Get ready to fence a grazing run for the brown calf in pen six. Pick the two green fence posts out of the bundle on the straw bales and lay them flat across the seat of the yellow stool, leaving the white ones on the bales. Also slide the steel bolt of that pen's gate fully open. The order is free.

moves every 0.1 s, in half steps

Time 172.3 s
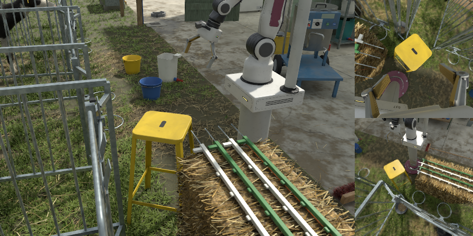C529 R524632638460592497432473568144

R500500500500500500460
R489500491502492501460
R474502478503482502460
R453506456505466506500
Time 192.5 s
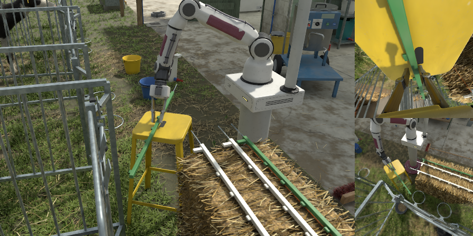C529 R475711630490585448598499481028

R500514500
R500514500
R500516503
R499514502
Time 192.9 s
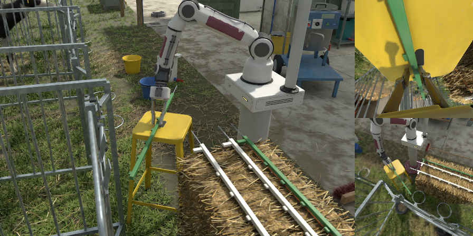C529 R475713630490585448598500481028

R499516502
R500516500
R500498500
hold
hold
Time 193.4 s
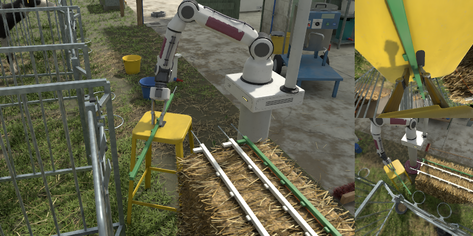C529 R474714630490585448598500481028

hold
hold
hold
R500500500500500500525
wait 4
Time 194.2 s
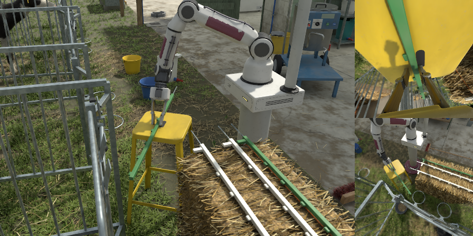C529 R474714630489585448598500481038

hold
R502498501
R504482505
R504460508
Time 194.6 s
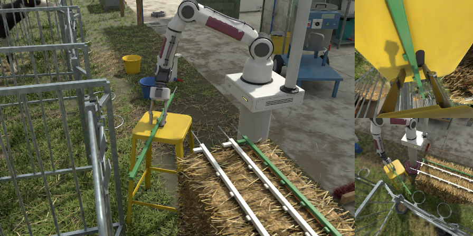C529 R475714631490585448598500481054

R509434502
R517414488502500501500
R534408456
R548410426503498502500
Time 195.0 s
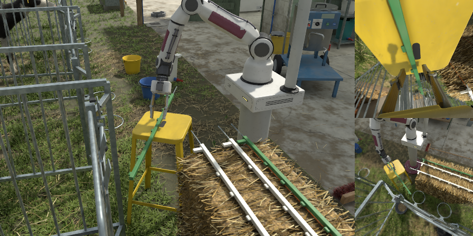C529 R477703630489585448598501480054

R560420400503496502500
R568430386
R576436379502494501500
R578442376502492501500
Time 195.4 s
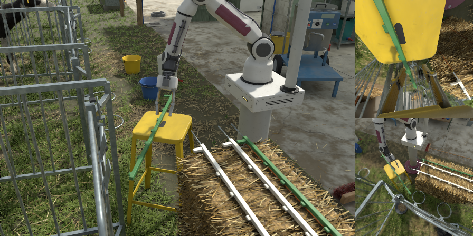C529 R486691614488586450598503482054

R583446377500490500500
R584452375501490498500
R588456376500488497500
R591462376500488497500
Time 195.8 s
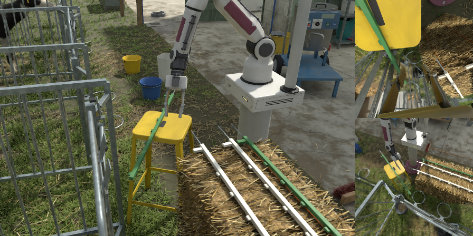C529 R498684595491586450599503486054

R594466378500486497500
R597472378500486497500
R600476380500484497500
R605480381501484496500
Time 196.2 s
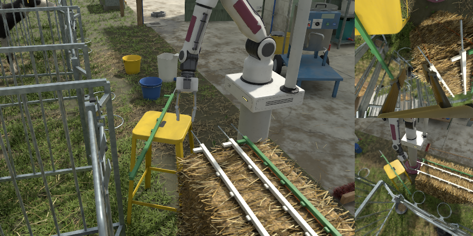C529 R512679577495586450600502493054

R605482384501484496500
R607484385501484496500
R608486387498484496500
R610488388500482497500
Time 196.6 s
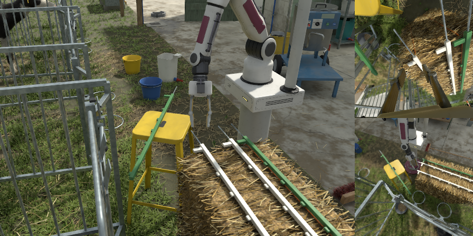C529 R528677560501587451600500501054

R613490387500482497500
R614490389500482497500
R615490391500484497500
R616492393500484497500
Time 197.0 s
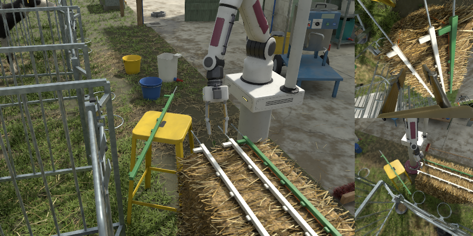C529 R545675543506587451599499510054

R618494394500484497500
R619496395500484497500
R619496395500484497500
R621496396498484499500
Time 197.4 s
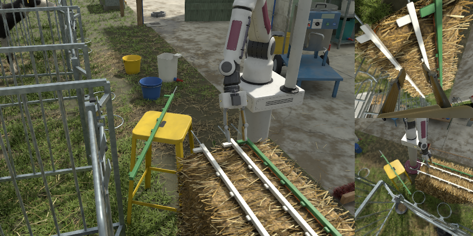C529 R562675527511587452598498518054

R620498398497486500500
R620500398497486500500
R618500400497488500500
R613502403496488502500
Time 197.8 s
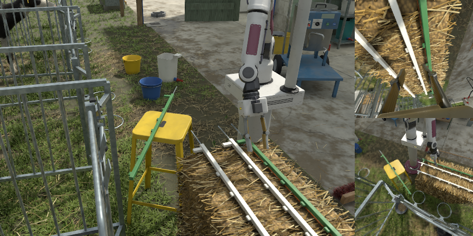C529 R580675512514587453597498525054

R605504410494490501500
R594508418494492501500
R579512427496494499500
R565514436497494500500
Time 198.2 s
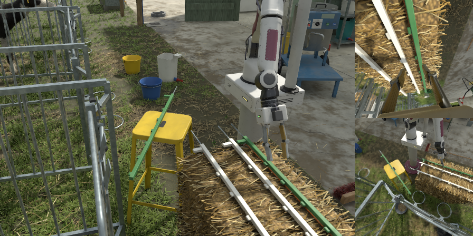C529 R595676499515586452595500530054

R549514447
R536514457
R522510472
hold
